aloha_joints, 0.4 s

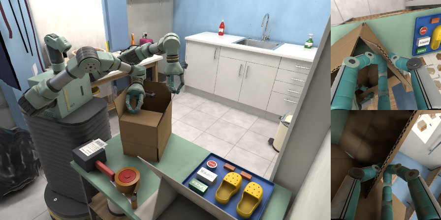R joints 132 -16 -130 80 -119 131 -80, 510 -63 1017, 28 -80 -53, 3 -54 84, 1, tips 0 -10 147, 5 5 146, -4 6 145. L joints 117 3 -98 24 -112 124 -16, 659 107 1080, 16 -14 -98, 99 6 16, 6, tips 0 10 148, 11 -9 142, 0 -8 144. Torso joints 218. Base. Camera 956 -844 1544, -30 81 -50, 94 35 1
[2.036, 0.056, -1.716, 0.427, -1.956, 2.156, -0.287, 0.04, 0.000, 0.010, 0.148, 0.011, -0.009, 0.142, 0.000, -0.008, 0.144, 2.301, -0.273, -2.270, 1.394, -2.071, 2.288, -1.390, 0.00, 0.000, -0.010, 0.147, 0.005, 0.005, 0.146, -0.004, 0.006, 0.145, 0.218, 0.000, 0.000, 0.000]

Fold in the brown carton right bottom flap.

[2.034, 0.049, -1.716, 0.407, -1.959, 2.143, -0.292, 0.00, 0.000, -0.005, 0.139, 0.004, -0.003, 0.138, 0.007, 0.005, 0.137, 2.287, -0.253, -2.261, 1.431, -2.085, 2.276, -1.357, 0.29, 0.000, 0.021, 0.124, -0.028, -0.016, 0.111, 0.028, -0.016, 0.112, 0.217, 0.000, 0.000, 0.000]
